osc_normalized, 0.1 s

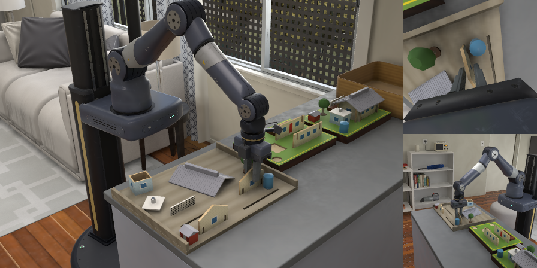R 622 -40 58, 0 0 -100, 99 -16 0, 22. Base. Camera 1328 -1075 822, -59 68 -44, 76 64 -3

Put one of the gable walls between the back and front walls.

[0.000, -0.001, -0.005, 0.000, 0.000, 0.000, 0.60, 0.000, 0.000, 0.000]
